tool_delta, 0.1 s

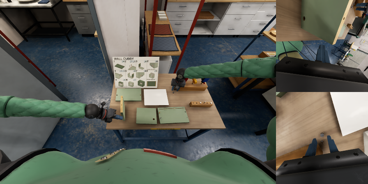R 348 803 592, 0 100 0, -98 0 20, 35. L -121 717 280, 73 68 7, 68 -73 6, 0. Base. Head 0 54. Camera 858, 0 82 57, 100 0 0

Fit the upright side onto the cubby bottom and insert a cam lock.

R500500501 B500500500
